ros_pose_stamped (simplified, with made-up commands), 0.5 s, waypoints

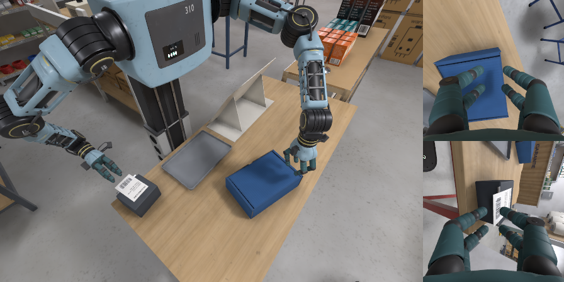R -17 -350 892, 86 14 -50, 49 8 87, 19, tips 19 -18 130, 19 18 130, -19 17 130, -19 -17 130. L 521 113 944, 2 -1 -100, 90 -43 3, 30, tips 19 23 131, 19 -23 131, -19 -23 131, -19 23 131. Base. Camera 598 -384 1566, -48 47 -74, 74 67 -6
right_pose: {position: {x: -0.0173, y: -0.3501, z: 0.8923}, orientation: {x: 0.559, y: 0.661, z: 0.383, w: 0.323}}
right_gripper: {position: 0.0194}
right_thumb: {thumb_x: 0.0185, thumb_y: -0.0178, thumb_z: 0.1305}
right_index: {index_x: 0.0186, index_y: 0.0179, index_z: 0.1304}
right_middle: {middle_x: -0.0186, middle_y: 0.0173, middle_z: 0.1305}
right_ring: {ring_x: -0.0186, ring_y: -0.0170, ring_z: 0.1304}
left_pose: {position: {x: 0.5212, y: 0.1133, z: 0.9438}, orientation: {x: 0.847, y: 0.532, z: 0.007, w: 0.011}}
left_gripper: {position: 0.0302}
left_thumb: {thumb_x: 0.0186, thumb_y: 0.0230, thumb_z: 0.1309}
left_index: {index_x: 0.0186, index_y: -0.0234, index_z: 0.1314}
left_middle: {middle_x: -0.0186, middle_y: -0.0228, middle_z: 0.1311}
left_ring: {ring_x: -0.0186, ring_y: 0.0227, ring_z: 0.1310}
base: {forward: 0.0000, left: 0.0000, turn_left: 0.000}

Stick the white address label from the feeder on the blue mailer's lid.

right_pose: {position: {x: 0.0194, y: -0.3444, z: 0.8795}, orientation: {x: 0.559, y: 0.661, z: 0.382, w: 0.322}}
right_gripper: {position: 0.0096}
right_thumb: {thumb_x: 0.0185, thumb_y: -0.0117, thumb_z: 0.1313}
right_index: {index_x: 0.0186, index_y: 0.0122, index_z: 0.1310}
right_middle: {middle_x: -0.0186, middle_y: 0.0110, middle_z: 0.1312}
right_ring: {ring_x: -0.0186, ring_y: -0.0113, ring_z: 0.1311}
left_pose: {position: {x: 0.5215, y: 0.1133, z: 0.9437}, orientation: {x: 0.847, y: 0.531, z: 0.007, w: 0.011}}
left_gripper: {position: 0.0300}
left_thumb: {thumb_x: 0.0186, thumb_y: 0.0225, thumb_z: 0.1308}
left_index: {index_x: 0.0186, index_y: -0.0229, index_z: 0.1317}
left_middle: {middle_x: -0.0186, middle_y: -0.0233, middle_z: 0.1315}
left_ring: {ring_x: -0.0186, ring_y: 0.0229, ring_z: 0.1311}
base: {forward: 0.0000, left: 0.0001, turn_left: 0.000}
